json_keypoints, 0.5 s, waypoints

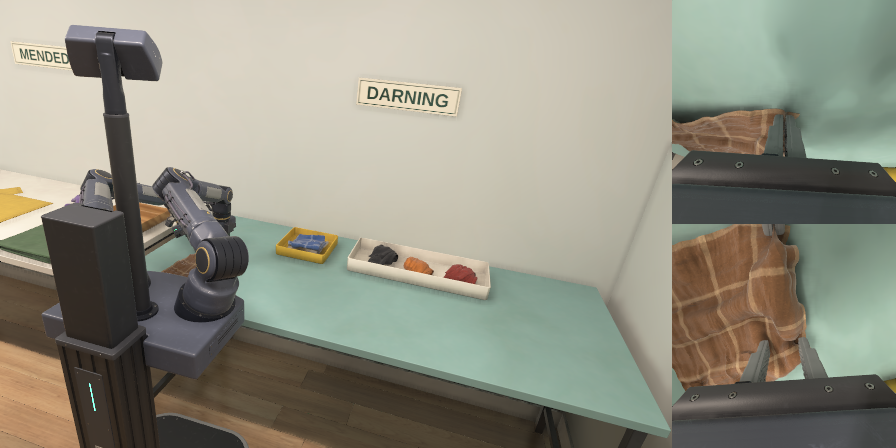R 530 70 71, 0 0 -100, 98 -21 0, 36. L 559 205 22, -11 -52 -85, 98 -22 0, 2. Base. Camera -830 -722 861, 89 22 -40, 27 -96 8
{"right": {"points": [529.3, 69.7, 190.8, 502.2, 75.5, 70.8, 556.9, 63.8, 70.9]}, "left": {"points": [572.7, 267.6, 123.5, 569.7, 203.1, 21.8, 548.2, 207.9, 21.8]}, "base": [0.0, 0.0, 0.000]}

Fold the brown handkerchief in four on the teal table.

{"right": {"points": [538.3, 66.7, 154.8, 509.8, 71.9, 35.0, 565.0, 62.3, 34.6]}, "left": {"points": [572.8, 267.4, 123.6, 570.7, 202.7, 21.8, 547.4, 207.9, 21.8]}}
